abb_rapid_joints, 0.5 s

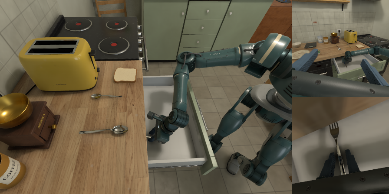R joints 63 57 -73 91 -132 83 90, 535 -412 16, 27 -37 -89, -82 -58 -1, 27. L joints 57 23 -3 136 -100 83 2, 361 76 447, 44 -89 -9, -88 -41 -25, 110. Torso joints 302. Camera 791 -237 697, -48 -41 -78, -67 74 2
T_ROB_R: MoveAbsJ [62.6,56.8,-73.1,90.5,-132.1,82.9,90.5], vmax, fine, tool0;
T_ROB_R: g_MoveTo 27.0;
T_ROB_L: MoveAbsJ [57.2,23.4,-2.7,135.6,-99.7,82.8,1.9], vmax, fine, tool0;
T_ROB_L: g_MoveTo 110.0;
Set_torso [301.9];

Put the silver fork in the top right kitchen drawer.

T_ROB_R: MoveAbsJ [62.6,56.8,-73.1,90.4,-132.1,82.9,90.5], vmax, fine, tool0;
T_ROB_R: g_MoveTo 0.0;
T_ROB_L: MoveAbsJ [57.2,23.4,-2.8,135.5,-99.8,82.7,1.8], vmax, fine, tool0;
